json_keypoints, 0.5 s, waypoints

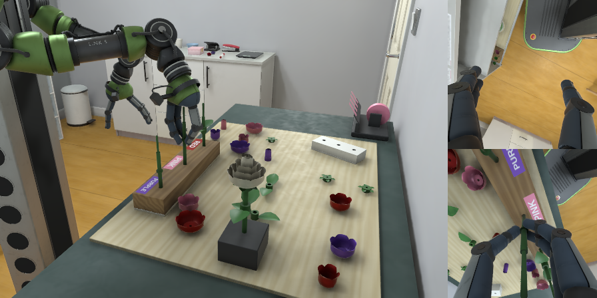R 385 -148 967, 0 0 -100, -77 64 0, 4, tips 0 -12 145, 12 9 146, -12 10 146. L 141 221 868, 15 0 -99, -99 0 -15, 126, tips 0 75 145, 12 -74 147, -12 -74 147. Base. Camera 489 -948 1308, -1 91 -42, 100 1 0
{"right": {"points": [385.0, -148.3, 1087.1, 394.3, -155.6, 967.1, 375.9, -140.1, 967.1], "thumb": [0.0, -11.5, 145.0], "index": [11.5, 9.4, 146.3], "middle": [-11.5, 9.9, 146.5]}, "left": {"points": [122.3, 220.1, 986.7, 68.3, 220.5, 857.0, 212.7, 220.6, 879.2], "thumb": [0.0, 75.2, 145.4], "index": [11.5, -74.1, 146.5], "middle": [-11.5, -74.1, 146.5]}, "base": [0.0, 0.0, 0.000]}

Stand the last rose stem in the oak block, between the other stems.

{"right": {"points": [385.2, -147.9, 1062.3, 393.1, -153.8, 942.3, 377.8, -141.0, 942.4], "thumb": [0.0, -4.9, 142.2], "index": [11.5, 4.4, 144.3], "middle": [-11.5, 4.7, 144.5]}, "left": {"points": [122.3, 220.1, 986.7, 68.2, 220.6, 857.0, 212.7, 220.6, 879.1]}}
